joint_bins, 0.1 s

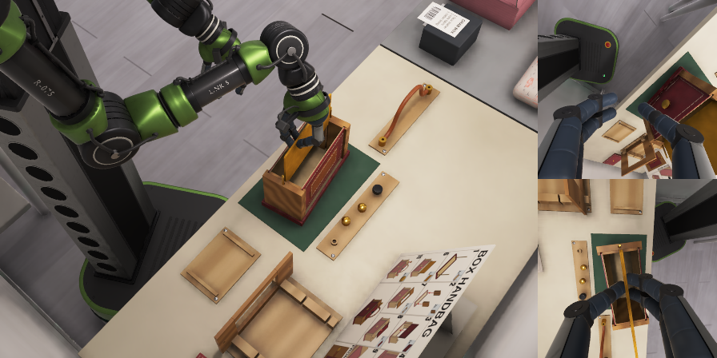R joints -40 7 94 -32 -89 -125, 441 11 1013, -15 -8 -99, -93 36 11, 0, tips 0 -9 144, 12 5 146, -12 6 146. L joints -35 -44 125 -33 -45 -116, 258 137 979, 12 -18 -98, 98 15 9, 28, tips 0 23 145, 12 -22 146, -12 -22 146. Torso joints 835. Base. Camera 587 -662 2039, -15 48 -86, 97 23 -4

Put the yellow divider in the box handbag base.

128 128 123 128 133 131 0 128 128 128 128 128 128 128 128 128 128 128 128 128 128 128 56 128 128 128 128 128 128 128 128 128 128 128 128 128
